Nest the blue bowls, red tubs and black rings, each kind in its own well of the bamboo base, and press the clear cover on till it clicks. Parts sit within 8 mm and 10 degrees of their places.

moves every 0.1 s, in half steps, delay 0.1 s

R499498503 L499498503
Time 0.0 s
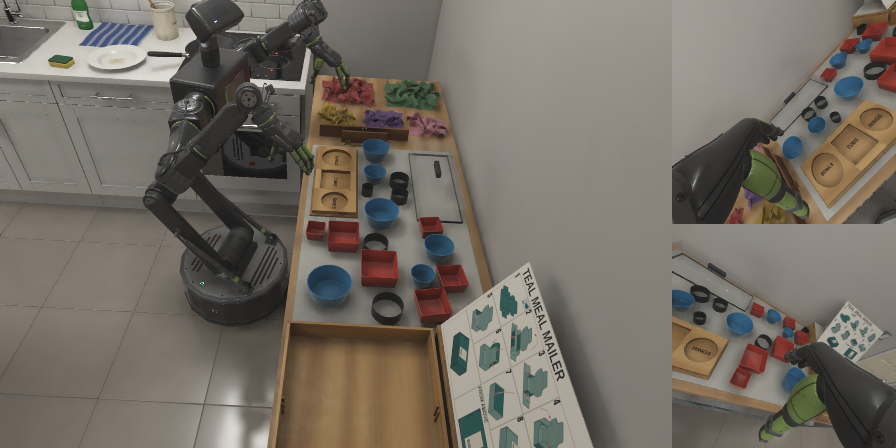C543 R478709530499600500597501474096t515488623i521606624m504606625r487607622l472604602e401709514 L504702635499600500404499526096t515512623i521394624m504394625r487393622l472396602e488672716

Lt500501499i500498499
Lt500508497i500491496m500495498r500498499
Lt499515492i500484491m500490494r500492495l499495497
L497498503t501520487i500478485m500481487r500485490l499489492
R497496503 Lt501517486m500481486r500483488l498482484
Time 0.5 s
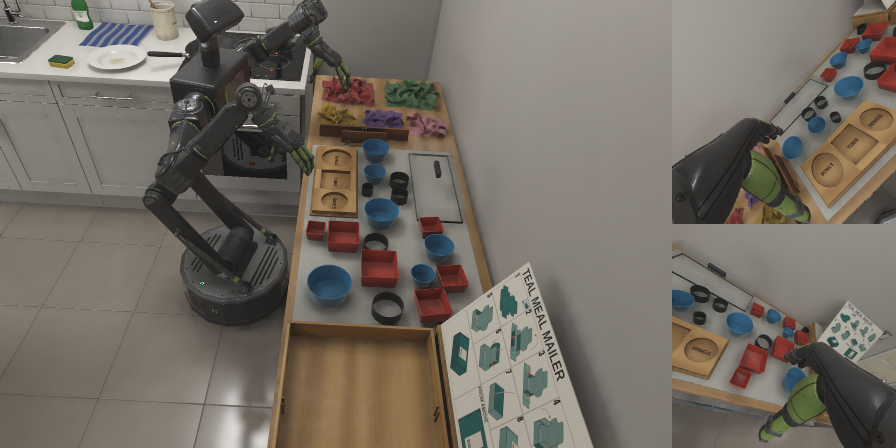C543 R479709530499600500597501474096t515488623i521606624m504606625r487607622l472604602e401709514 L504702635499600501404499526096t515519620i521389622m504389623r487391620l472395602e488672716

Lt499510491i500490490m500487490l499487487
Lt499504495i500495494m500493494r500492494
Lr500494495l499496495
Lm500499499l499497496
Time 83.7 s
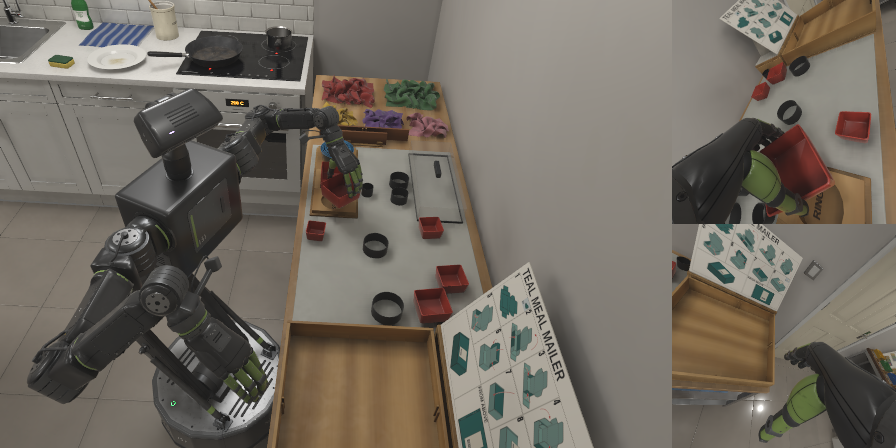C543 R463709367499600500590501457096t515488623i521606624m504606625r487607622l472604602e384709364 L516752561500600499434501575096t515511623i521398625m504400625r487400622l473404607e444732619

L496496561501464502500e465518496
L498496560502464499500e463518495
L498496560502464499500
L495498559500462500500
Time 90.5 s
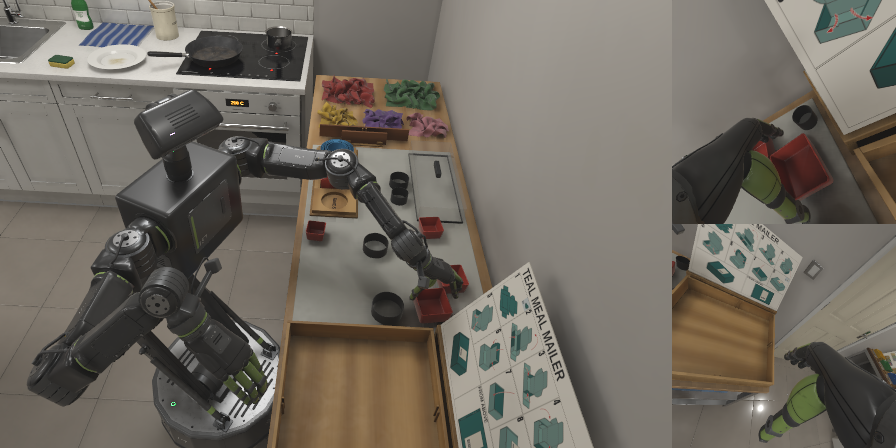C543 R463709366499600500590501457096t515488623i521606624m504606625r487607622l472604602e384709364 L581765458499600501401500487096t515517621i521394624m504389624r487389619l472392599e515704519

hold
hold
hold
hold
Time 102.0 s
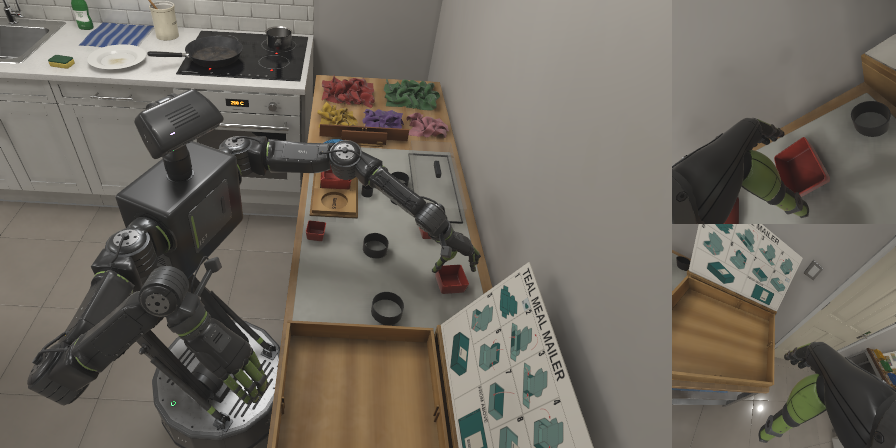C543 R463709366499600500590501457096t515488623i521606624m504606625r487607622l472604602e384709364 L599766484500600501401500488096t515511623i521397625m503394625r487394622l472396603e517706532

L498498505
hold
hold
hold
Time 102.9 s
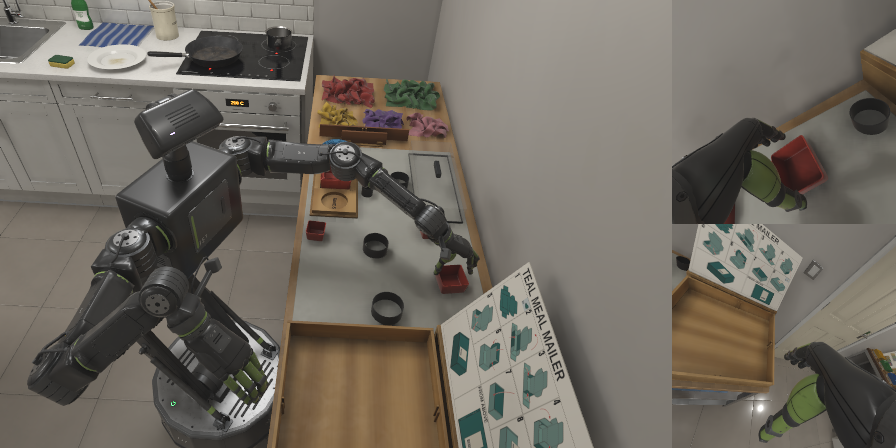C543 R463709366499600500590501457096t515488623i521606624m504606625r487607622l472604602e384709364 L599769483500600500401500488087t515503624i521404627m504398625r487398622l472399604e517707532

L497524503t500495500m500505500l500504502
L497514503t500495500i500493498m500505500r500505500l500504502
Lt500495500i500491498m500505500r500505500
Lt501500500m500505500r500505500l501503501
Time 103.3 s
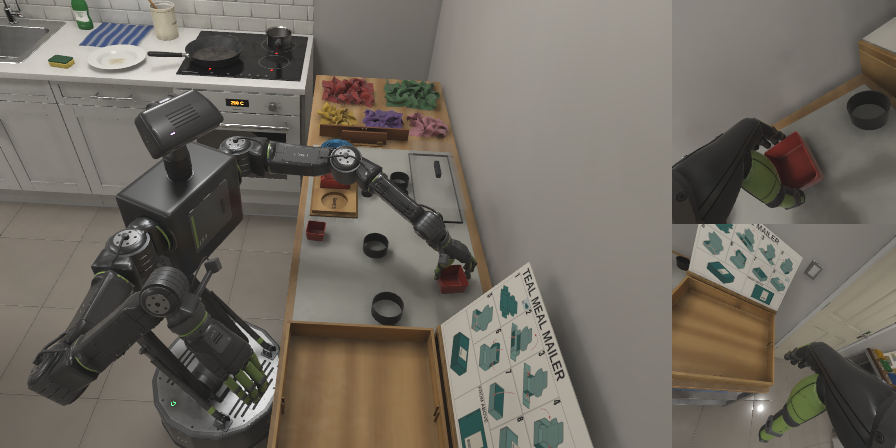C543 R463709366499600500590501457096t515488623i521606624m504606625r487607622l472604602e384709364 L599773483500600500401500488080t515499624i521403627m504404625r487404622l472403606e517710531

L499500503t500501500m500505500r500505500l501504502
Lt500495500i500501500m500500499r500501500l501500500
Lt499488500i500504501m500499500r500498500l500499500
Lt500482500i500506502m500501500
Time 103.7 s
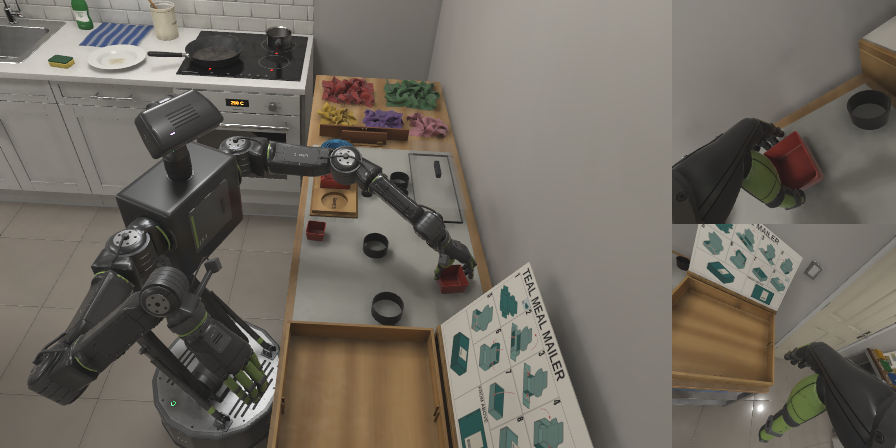C543 R463709366499600500590501457096t515488623i521606624m504606625r487607622l472604602e384709364 L599773483500600500401500488081t516498624i521398625m504406625r487407622l473406607e517710531

Lt499486500m500504500r500502500
Lt499488500i500505501m500508500l500501501
L499494503i500505501m500509500
L498480505r501505501
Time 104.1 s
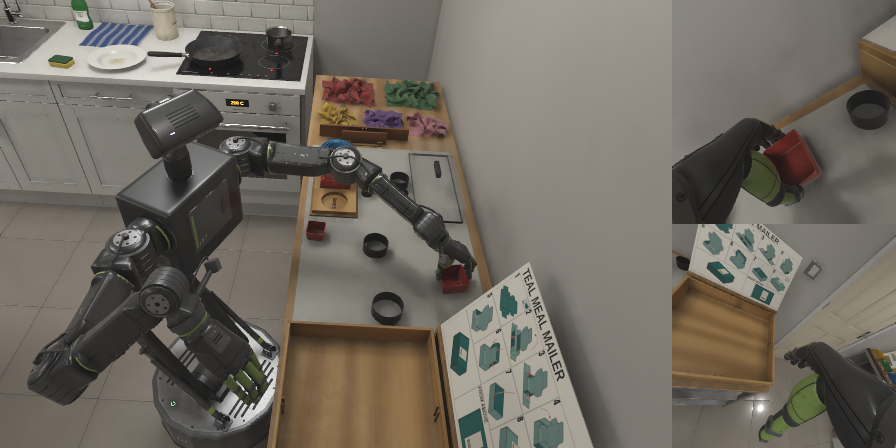C543 R463709366499600500590501457096t515488623i521606624m504606625r487607622l472604602e384709364 L599773483500600500401500488075t516494624i521402626m504404625r487404621l473406607e517710531

L495464509
L484456522i500502501
L469456540500502500500
L454462564t498487500m501507500r500503500e495456594
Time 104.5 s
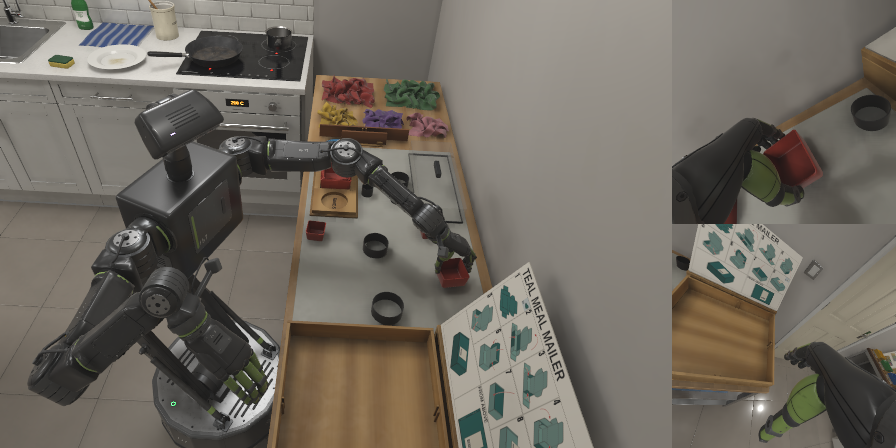C543 R463709366499600500590501457096t515488623i521606624m504606625r487607622l472604602e384709364 L597766486500600500401500488076t516494625i521402627m504405625r487405622l473408608e518706535

L441470580498504501500e487456610
L436476587498504501500
L436478587
L436480587501504502500
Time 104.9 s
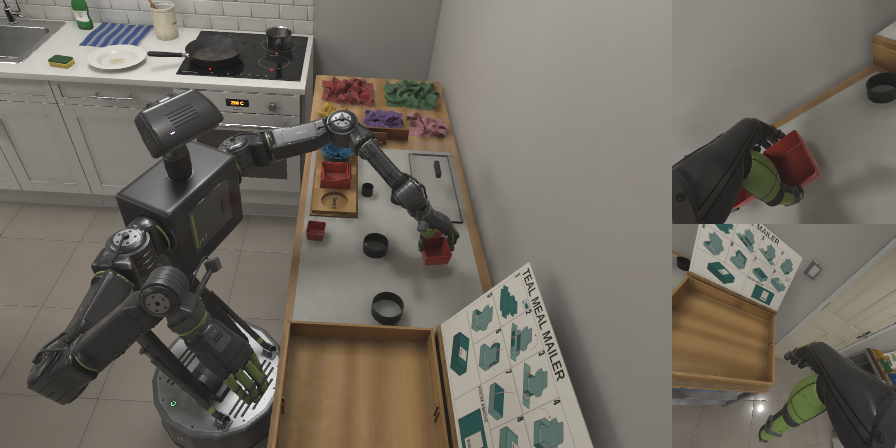C543 R463709367499600500590501457096t515488623i521606624m504606625r487607622l472604602e384708364 L585760502500600499400500490076t515494625i521402627m504405625r487405622l473408608e515697558

L437482585
L436482587501504502500e452500595
L436482587e445506594
L436484587500504500500e441518589
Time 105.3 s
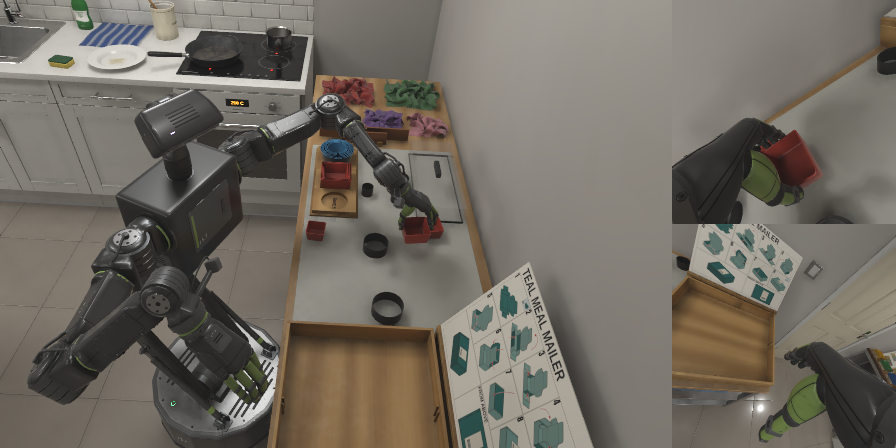C543 R463709366499600500590501457096t515488623i521606624m504606625r487607622l472604602e384709364 L571756521500600500400500493076t515494625i521402627m504405625r487405622l473408608e506696581

L436486587
L436488587501504502500
L438490586501504502500
L438490586
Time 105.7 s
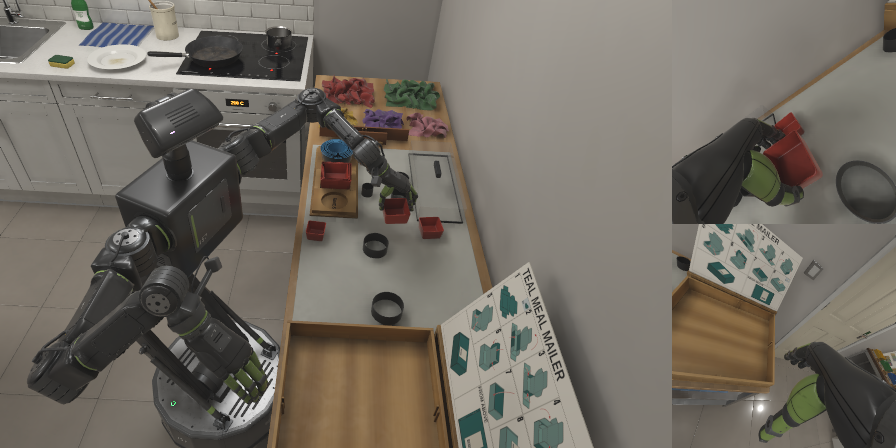C543 R463709367499600500590501457096t515488623i521606624m504606625r487607622l472604602e384709364 L558754539500600499400500496076t515494625i521402627m504405625r487405622l473408608e491703600

L435492585501504502500
L435494585
L435494585500504500500e407578537
L435496585e405582527
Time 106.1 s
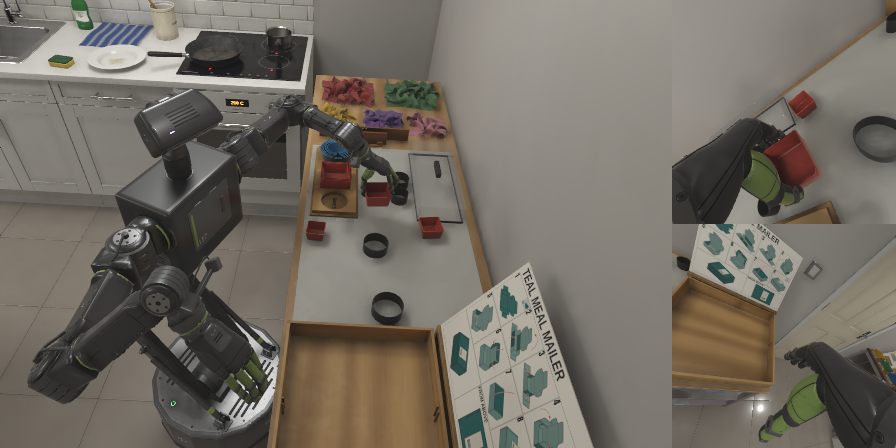C543 R463709367499600500590501457096t515488623i521606624m504606625r487607622l472604602e384709364 L544752558500600499400500498076t515494625i521402627m504405625r487405622l473408608e472716614

L437498585501504502500e405576518
L437500585e407566508
L435500585501504502500e410562498
L435502585e411556491
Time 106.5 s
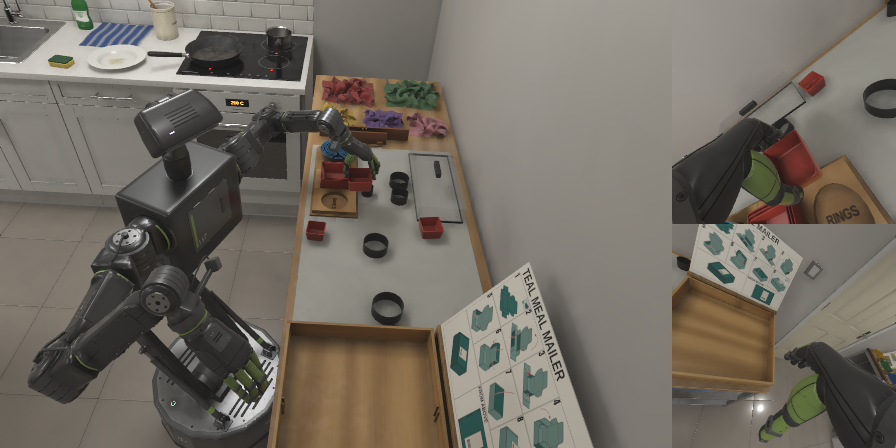C543 R463709367499600500590501457096t515488623i521606624m504606625r487607622l472604602e384709364 L530752576500600499400500500076t515494625i521402627m504405625r487405622l473408608e452733618

L437504585500504500500e415548485
L441504580e425538483
L447504574503502501500e438528484
L461504554503502501500e457518486
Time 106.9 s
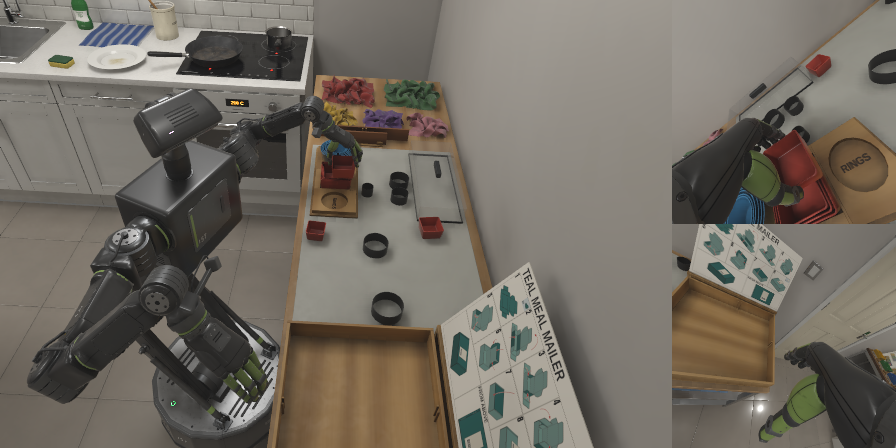C543 R463709367499600500590501457096t515488623i521606624m504606625r487607622l472604602e384709364 L518753592501600499400501503076t515494625i521402627m504405625r487405622l473408608e433744615

L475504533
L490502513
L499500503
hold
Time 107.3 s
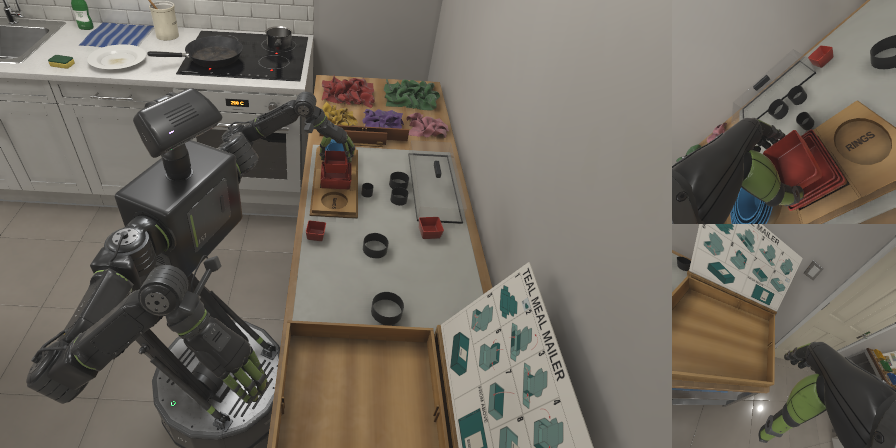C543 R463709367499600500590501457096t515488623i521606624m504606625r487607622l472604602e384709364 L512754600500600500400500504076t515494625i521402627m504405625r487405622l473408608e426747612

hold
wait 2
L501498497
hold
L501500497
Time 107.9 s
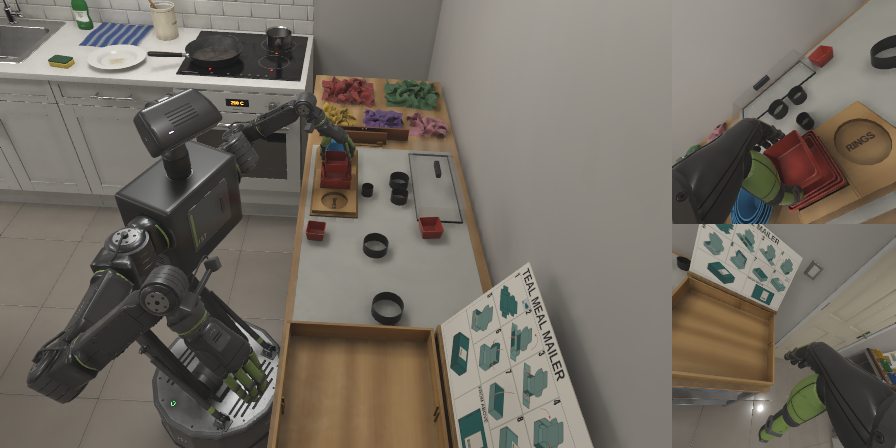C543 R463709367499600500590501457096t515488623i521606624m504606625r487607622l472604602e384709364 L512754600500600500400500504076t515494625i521402627m504405625r487405622l473408608e426747612

hold
hold
hold
L502510499498500501500t498487499i500501500r501504500
L503524497
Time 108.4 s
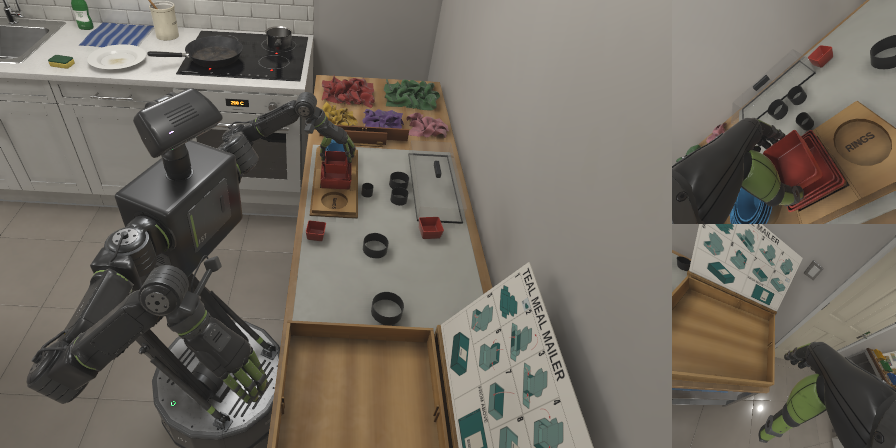C543 R463709367499600500590501457096t515488623i521606624m504606625r487607622l472604602e384709364 L512754600500600500400500504076t515494625i521402627m504405625r487405622l473408608e426747612

L503536497
L502540499501502502500e487516490
L500532500
L500520500500500500500
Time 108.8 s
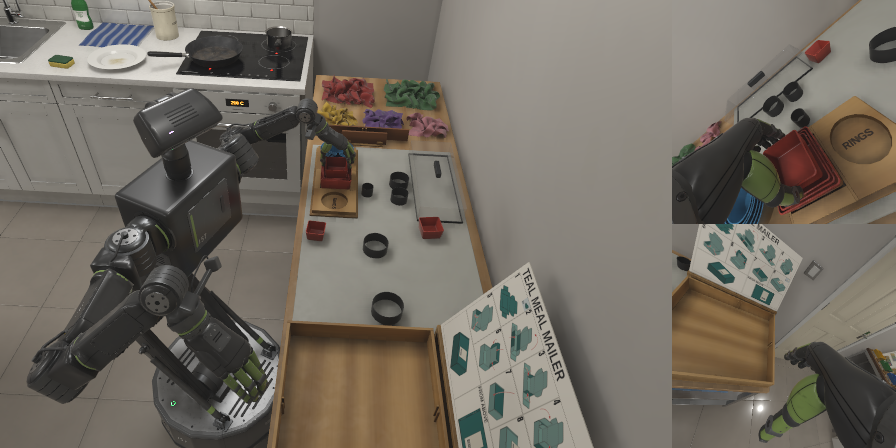C543 R463709367499600500590501457096t515488623i521606624m504606625r487607622l472604602e384709364 L513761599499600499400499504076t515494624i521402626m504405625r488405621l473408608e424749611

hold
hold
hold
L502500499t499494500m500504500r500502500l500499500
Lt500500501i500501500m500501500r500500501l500499500
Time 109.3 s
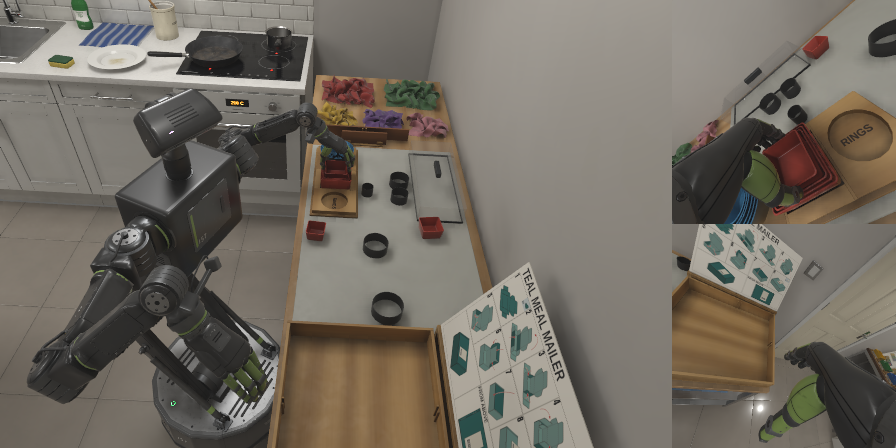C543 R463709367499600500590501457096t515488623i521606624m504606625r487607622l472604602e384709364 L512764600499600499400499504076t515494624i521402626m504405625r488405621l473408608e423750610

Lt500502500i500498500m500498500r500498500l500498499
L501494497t500503500i500495499m500495500r500496500l500497499
L508484492t500503500r500495500l500496498
L521474482500498500500t500504500i500501500r500498500l500495498
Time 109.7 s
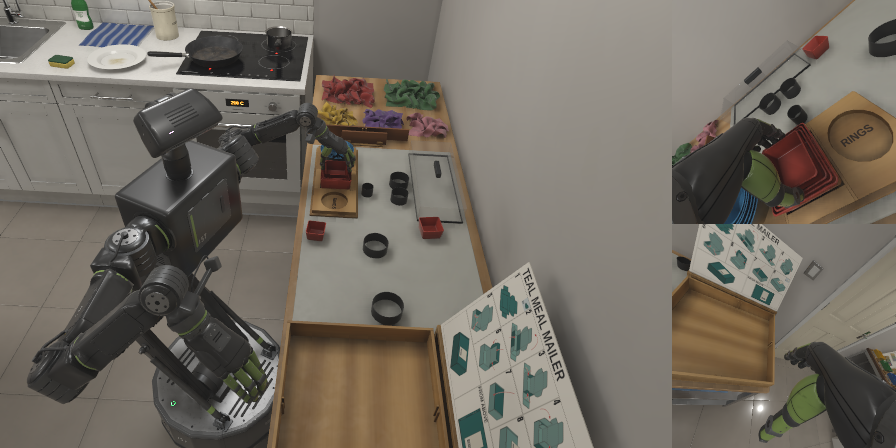C543 R463709367499600500590501457096t515488623i521606624m504606625r487607622l472604602e384709364 L513764599499600499400499504081t515497624i521400626m504403625r488403622l473407608e423750610

L545472463t500507500i500503500m500501500l499495498e557478521
L570476445500496500500i500504500e582470523
L585480434e595458522
L589484428500496500500e599448517
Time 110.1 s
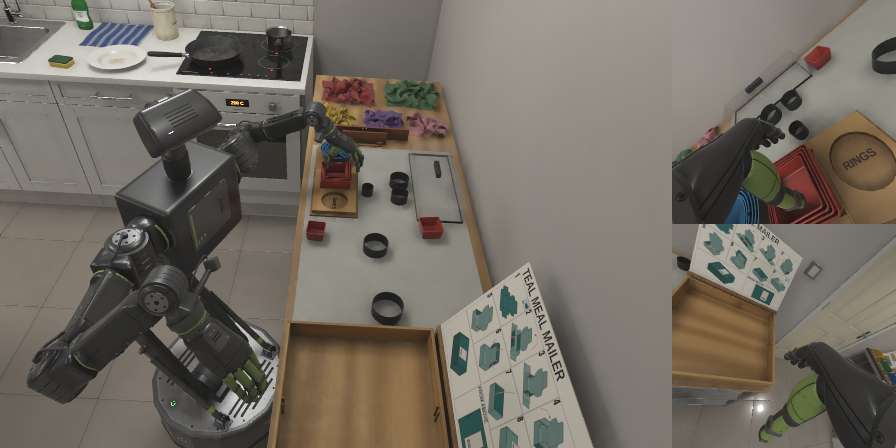C543 R463709367499600500590501457096t515488623i521606624m504606625r487607622l472604602e384709364 L522759592499600499400499502087t514504624i521402626m504401625r488401622l472402606e434745614

L589488428500494500500i500499500e603444510
L587490429499494498500
L587492429501496497500
L584496428501496497500
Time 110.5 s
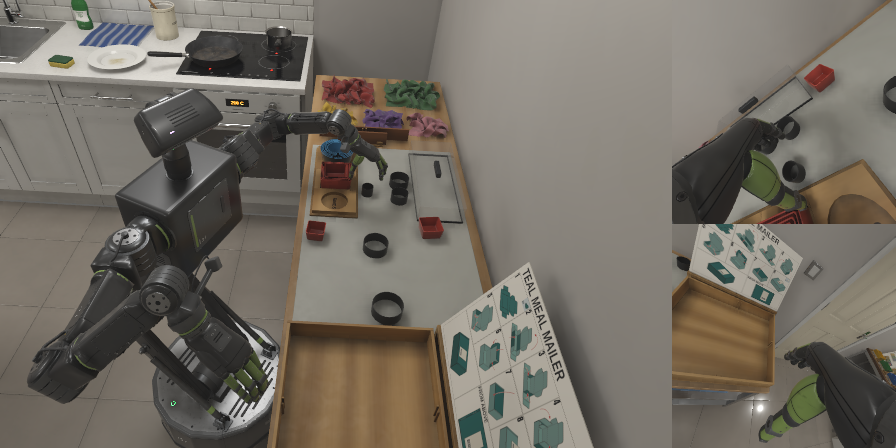C543 R463709367499600500590501457096t515488623i521606624m504606625r487607622l472604602e384708364 L541756577499600499400499499088t514505624i521402626m504402625r488401622l472401605e456732617

L587498429499496498500
L587500429499496498500
L587504429499494498500
L586506427e593438433
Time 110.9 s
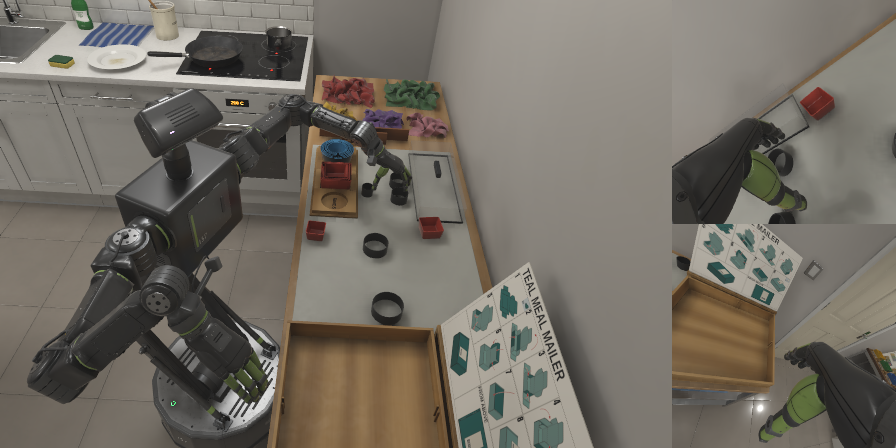C543 R463709367499600500590501457096t515488623i521606624m504606625r487607622l472604602e384708364 L560756562499600500400499496088t514505624i521401626m504402625r488401622l472401605e477713611

L586506427499496498500e587456425
L584506428499496498500e583464415
L582508433499496498500
L575512441499496498500
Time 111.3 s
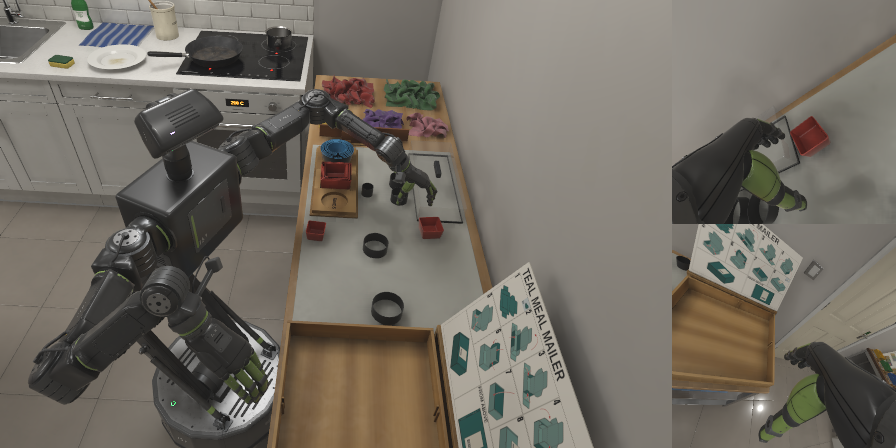C543 R463709367499600500590501457096t515488623i521606624m504606625r487607622l472604602e384709364 L579759546499600500400499492088t514505624i521401626m504402625r488401622l472401605e497701595

L555514456
L534510472499498498500
L513506490
L502500499
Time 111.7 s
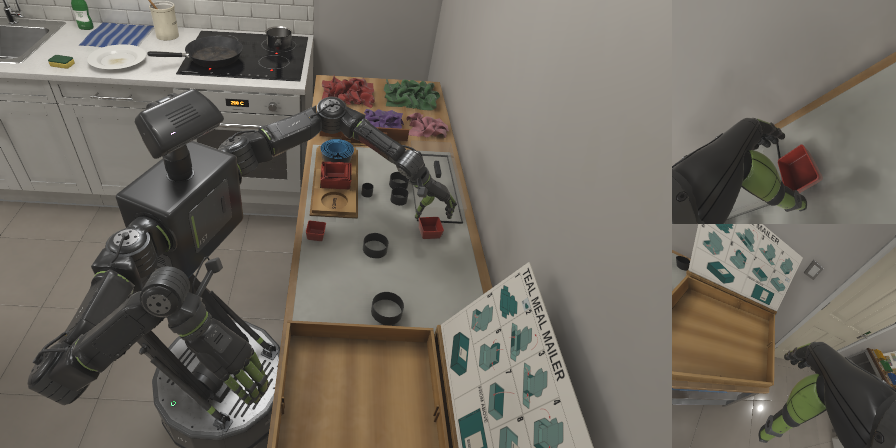C543 R463709366499600500590501457096t515488623i521606624m504606625r487607622l472604602e384709364 L592762536500600500400500490088t515505624i521401626m504402625r488401622l472401605e507700581

hold
hold
hold
hold
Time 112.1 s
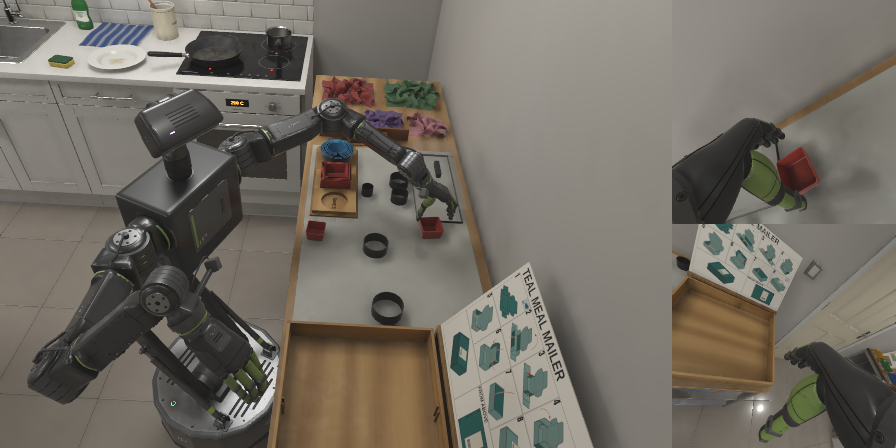C543 R463709367499600500590501457096t515488623i521606624m504606625r487607622l472604602e384709364 L592762536500600500401500490088t515505624i521401626m504402625r488401622l472401605e507700580

L497498503
hold
hold
hold
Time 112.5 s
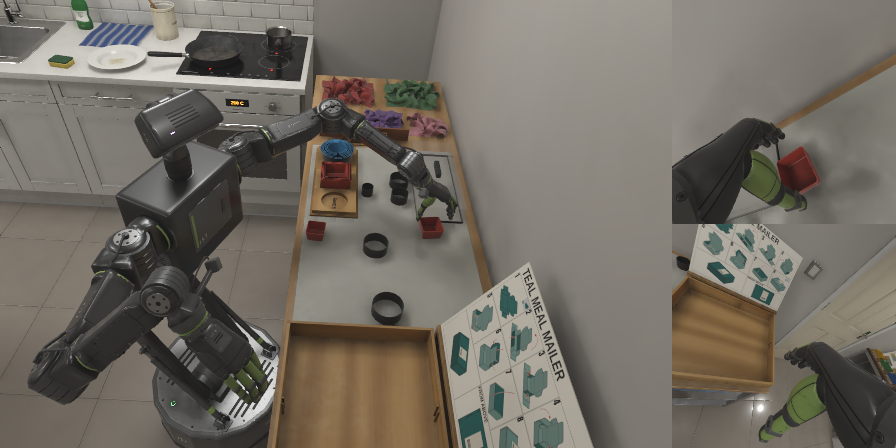C543 R463709366499600500590501457096t515488623i521606624m504606625r487607622l472604602e384709364 L592762536500600500401500490088t514505624i521401626m504402625r488401622l472401605e507700580

hold
L497514499t500495500i500504500m500505500r500505500l500504502
L497530497
L497542497i500504500m500505500r500505500l500504502
L497544497t500496500i500503500m500505500r500505500l500504502
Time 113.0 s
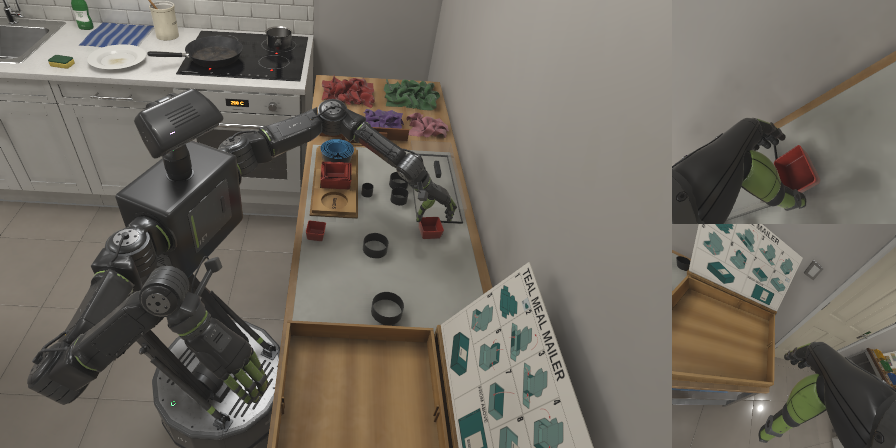C543 R463709367499600500590501457096t515488623i521606624m504606625r487607622l472604602e384709364 L592765536500600500401500490081t515501625i521405626m504405625r488404622l472404607e507701580

L497536499t500496500i500504500m500505500r500505500l500504502e507508490
L498522501t500496500m500505500r500505500l500504502
Lt500496500i500503500m500505500r500505500l501504501
Lt500496500i500503500m500505500r500505500l500505501
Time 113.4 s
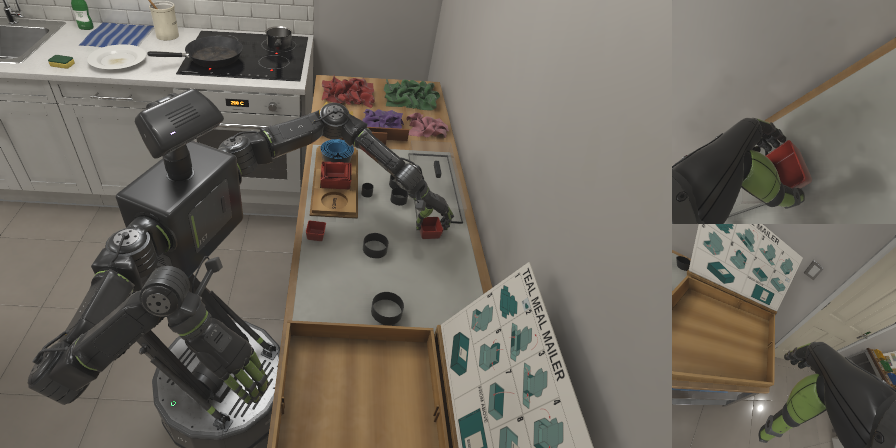C543 R463709367499600500590501457096t515488623i521606624m504606625r487607622l472604602e384709364 L592773535500600500401500490072t515497624i521409626m504411625r488410622l472409609e508703579

Lt500496500i500503500m500505500r500505500l500505500
L498498501t500501500i500503500m500499500r500501500l500505500
Li500504500m500499500l500504500
Lr500499500l500504500
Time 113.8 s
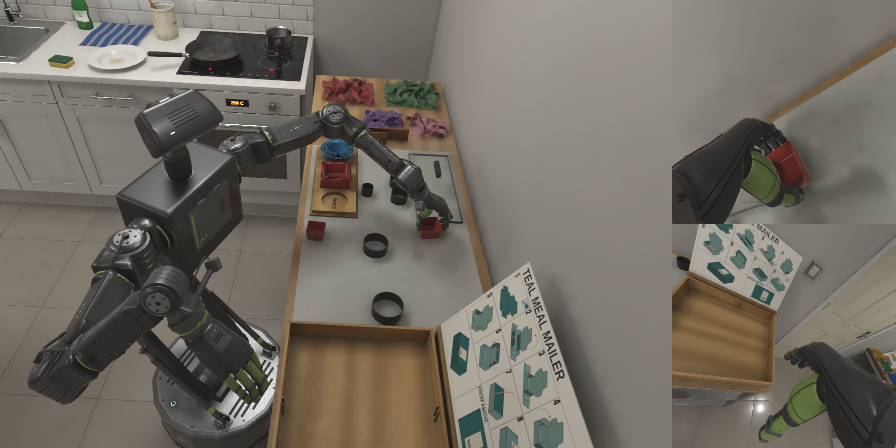C543 R463709367499600500590501457096t515488623i521606624m504606625r487607622l472604602e384709364 L592773535500600500401500490068t515496624i521412626m504414625r488414622l472416609e508704579

Li501504500l500504500
Lt500496500i501500500m500501500r500501500l500498500
Lt500490500i500502500m500502500
Lt501485500i499504500m500504500r500502500
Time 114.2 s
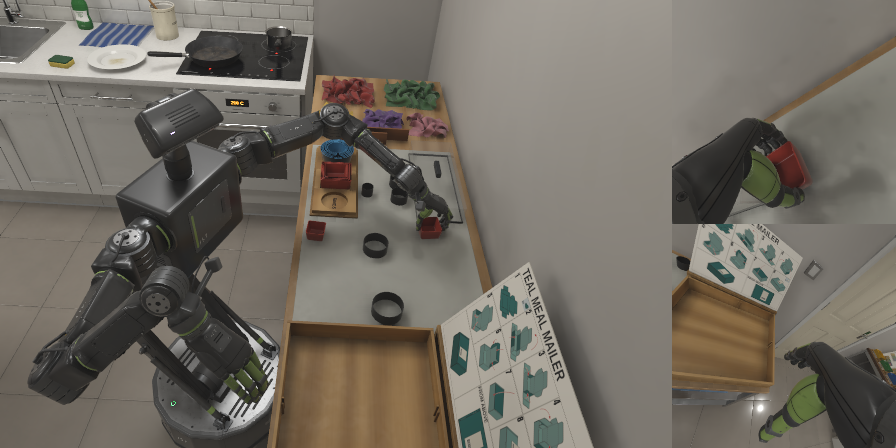C543 R463709367499600500590501457096t515488623i521606624m504606625r487607622l472604602e384709364 L592773535500600500401500490068t515497624i521415626m504413625r487414622l472419609e508704579

Li499506500
Lt500486500i500508500m500505500l500502500
Lm500505499
Lr500503500
hold
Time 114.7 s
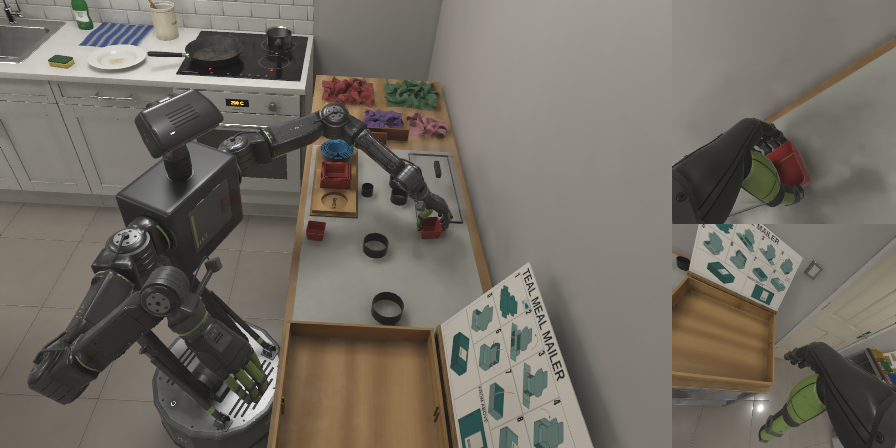C543 R463709367499600500590501457096t515488623i521606624m504606625r487607622l472604602e384709364 L592773535500600500401500490065t516494625i521414626m504414625r487414622l472418609e508704579

L498494501
L498480501
L496460502
L495430502
L493410505
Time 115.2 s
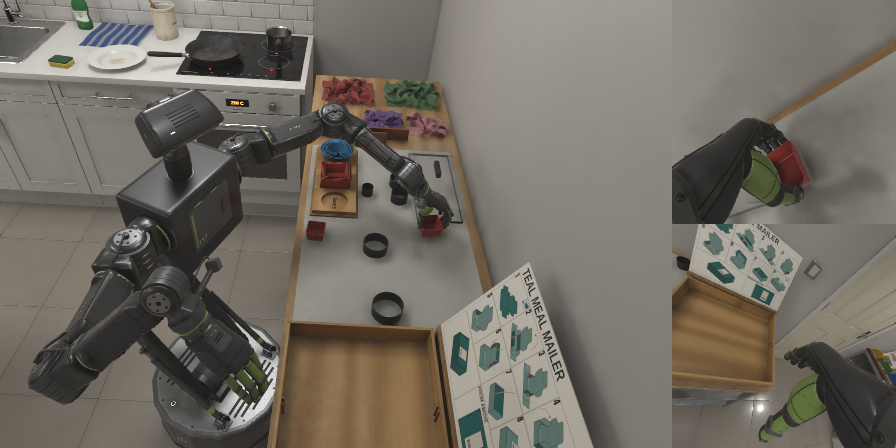C543 R463709367499600500590501457096t515488623i521606624m504606625r487607622l472604602e384709364 L592770535500600500401500490065t516494625i521415626m504414625r487414622l472418609e508702579

L485416511e485472515
L474438520500502500500e479478527
L452466539
L430486555501504502500
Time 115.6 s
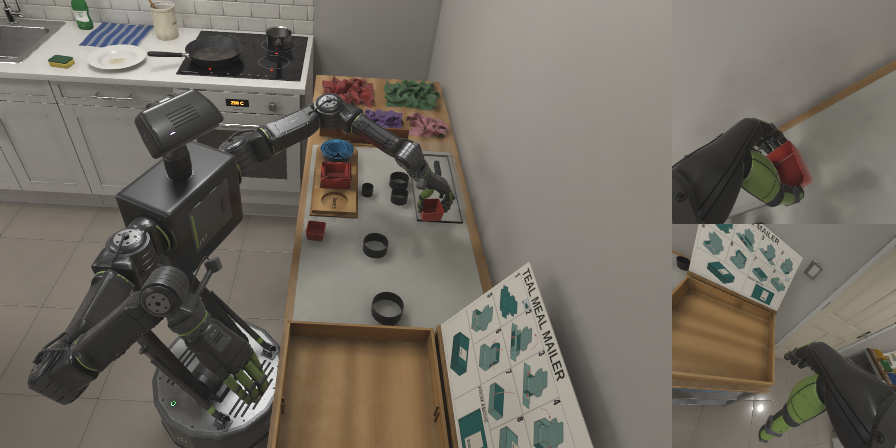C543 R463709366499600500590501457096t515488623i521606624m504606625r487607622l472604602e384709364 L589753537500600500400500490065t516494625i521415626m504414625r487414622l472418609e504697584

L417496565
L414498568500504500500
L414502568500506500500
L413504566
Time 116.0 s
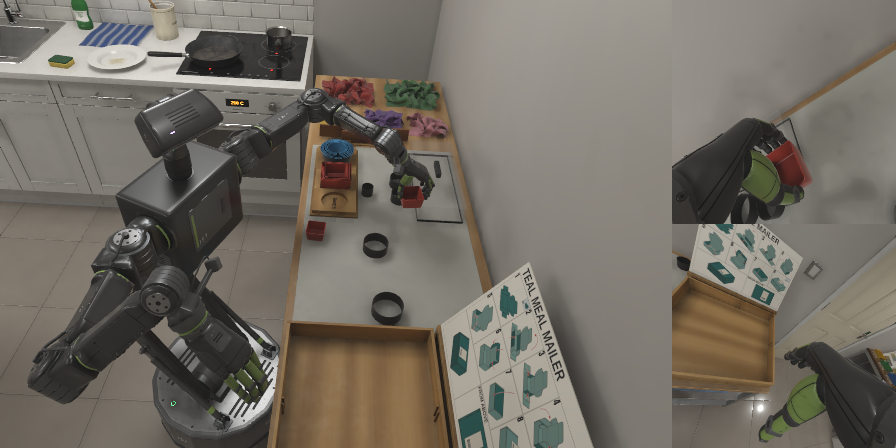C543 R463709367499600500590501457096t515488623i521606624m504606625r487607622l472604602e384709364 L572752550500600500400500493065t516494625i521415626m504414625r487414622l472418609e491703601

L413502566501504502500
L413502566501506502500t498486500r501502500
L413502566e406578539
L413502566500504500500e406582526
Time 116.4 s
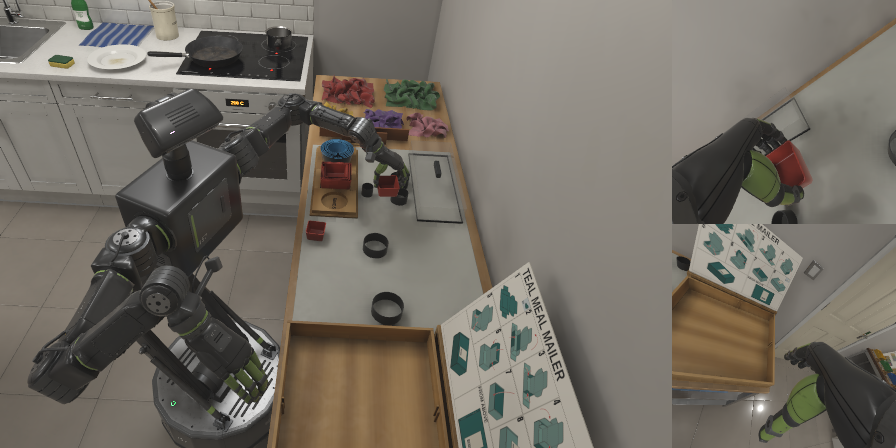C543 R463709367499600500590501457096t515488623i521606624m504606625r487607622l472604602e384709364 L554752564500600500400500497065t515494625i521415626m504414625r487414622l472418609e472716614

L413502566498506501500e404576516
L412498569e405568507
L412500569501504502500t501486500m501504500e407562497
L414502568501504502500e408558490
